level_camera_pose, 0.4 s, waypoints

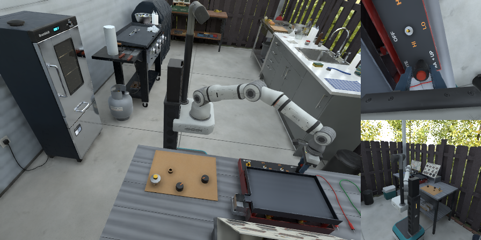R 683 770 611, 1 100 -1, 35 1 94, 38. Base. Camera 1726, 4 63 78, 100 -7 0
R671692403501600499535501594038 B500500500

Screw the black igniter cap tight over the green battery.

R671692403501600499531501595000
